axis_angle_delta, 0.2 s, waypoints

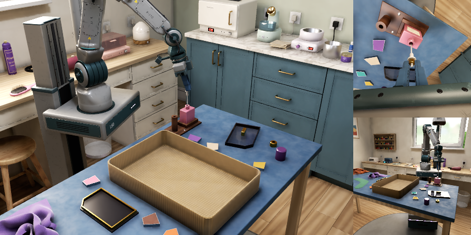R 431 121 181, 29 6 -96, -20 98 0, 10. Base. Camera 884 -1238 783, -31 83 -46, 94 35 -1

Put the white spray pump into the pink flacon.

position: 0.1 0.0 -6.1; rotation: -0.07 0.99 -0.10 0.2; gripper: 0.0
base: 0.0 0.0 0.0
